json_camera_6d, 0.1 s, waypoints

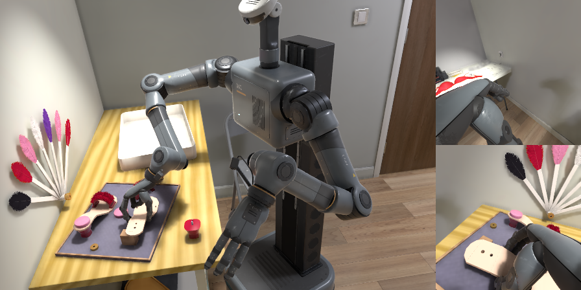R -268 242 1156, 5 99 11, -100 4 8, 49, tips 16 11 124, 26 76 125, 6 78 124, -13 40 61. L 8 235 787, -40 75 52, 29 -43 86, 96, tips 17 13 122, 29 -106 123, 6 -107 125, -18 -107 121. Base. Camera 815, -8 -86 -50
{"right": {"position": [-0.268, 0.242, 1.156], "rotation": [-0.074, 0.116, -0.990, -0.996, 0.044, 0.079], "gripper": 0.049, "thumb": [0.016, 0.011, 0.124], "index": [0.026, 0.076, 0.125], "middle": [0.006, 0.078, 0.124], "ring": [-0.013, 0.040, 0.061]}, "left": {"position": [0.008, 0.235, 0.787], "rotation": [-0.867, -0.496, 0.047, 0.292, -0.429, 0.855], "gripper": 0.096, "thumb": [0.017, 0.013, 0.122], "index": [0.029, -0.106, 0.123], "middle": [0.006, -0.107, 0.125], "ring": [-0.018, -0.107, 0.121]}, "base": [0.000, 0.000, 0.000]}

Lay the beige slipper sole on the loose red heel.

{"right": {"position": [-0.268, 0.223, 1.145], "rotation": [-0.074, 0.116, -0.991, -0.996, 0.044, 0.079], "gripper": 0.035, "thumb": [0.019, 0.035, 0.120], "index": [0.025, 0.062, 0.122], "middle": [0.006, 0.067, 0.121], "ring": [-0.013, 0.041, 0.058]}, "left": {"position": [-0.002, 0.239, 0.798], "rotation": [-0.848, -0.506, 0.157, 0.383, -0.379, 0.842], "gripper": 0.096, "thumb": [0.017, 0.013, 0.122], "index": [0.029, -0.106, 0.124], "middle": [0.006, -0.107, 0.125], "ring": [-0.018, -0.107, 0.121]}, "base": [0.000, 0.000, 0.000]}
